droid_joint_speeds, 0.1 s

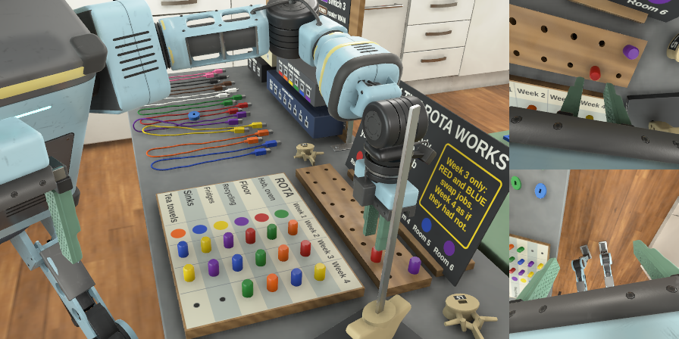R joints 151 27 -95 94 -64 97 -113, 492 -108 1043, 0 0 -100, 0 -100 0, 110. L joints -43 121 62 88 99 -75 87, 548 418 814, -1 0 -100, 87 -49 0, 30. Torso joints 327. Base. Camera 831 -164 1307, -60 62 -51, 72 69 -1

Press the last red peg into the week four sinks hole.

[0.00, 0.00, 0.00, 0.00, 0.00, 0.00, 0.00, 0.00, -0.03, 0.03, 0.00, -0.11, 0.02, 0.02, -0.08, 0.72, 0.000, 0.000, 0.000, 0.00]
